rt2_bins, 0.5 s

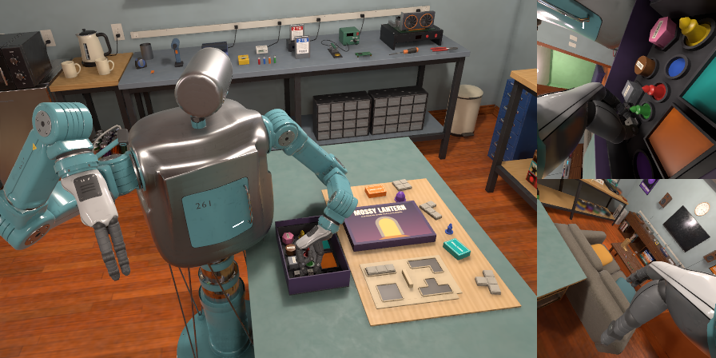R 489 -287 474, 0 0 -100, 100 0 0, 96, tips 15 -12 123, 21 106 124, 4 106 125. L 317 197 21, 38 -15 -91, 33 94 -2, 6, tips 15 -33 124, 15 -62 125, 7 -45 62. Base. Camera 1099 -266 958, -76 34 -56, 44 89 -6

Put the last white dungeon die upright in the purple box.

0 128 128 128 128 128 128 0 128 128 128 128 128 128 128 128 128 128 128 128 128 128 128 224 128 131 128 128 126 128 128 128 132 128 128 128
